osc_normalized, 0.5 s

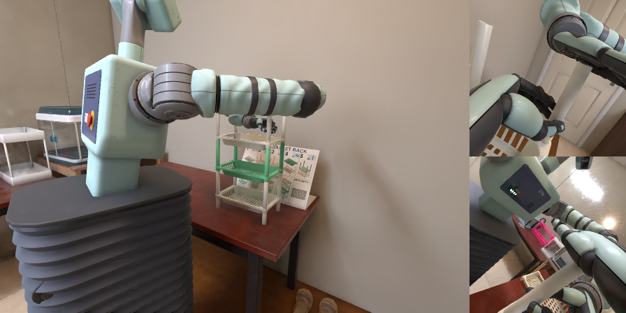R 483 -120 1028, -35 32 -88, -66 59 47, 24, tips 47 87 63, 22 118 84, 4 129 85. L 512 -127 1003, -50 -80 -32, -84 54 -6, 12, tips 13 -24 105, 20 -49 105, 5 -47 106. Base. Camera -145 -707 1109, 62 74 -24, 77 -64 2

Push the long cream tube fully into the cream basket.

[0.015, -0.001, -0.094, 0.005, 0.015, 0.000, 0.40, 0.000, 0.000, 0.000, 0.000, 0.000, 0.000, 0.000, 0.000, 0.000, 0.008, 0.002, -0.030, -0.013, -0.010, 0.000, 1.00, 0.000, 0.000, 0.000, 0.000, 0.000, 0.000, 0.000, 0.000, 0.000, 0.000, 0.000, 0.000]
